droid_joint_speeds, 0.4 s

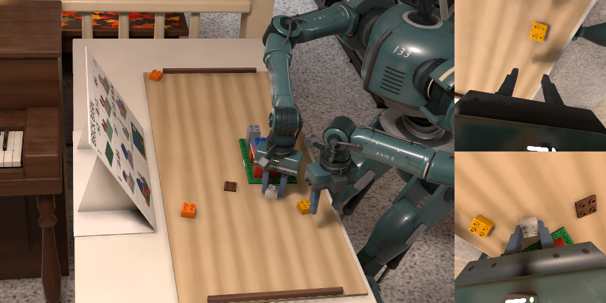R joints 94 -11 -109 61 -77 75 21, 469 119 28, 1 0 -100, 75 -66 0, 31. L joints 90 62 -90 112 91 -90 -42, 419 274 87, -1 0 -100, -100 5 1, 48. Torso joints 339. Base. Camera 1249 1351 1189, -37 -72 -59, -91 40 9

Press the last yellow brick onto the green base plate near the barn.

[0.09, 0.02, 0.06, 0.04, 0.04, 0.07, 0.01, 1.00, 0.00, 0.00, 0.00, 0.01, 0.00, 0.00, 0.01, 0.56, 0.000, 0.000, 0.000, 0.000]
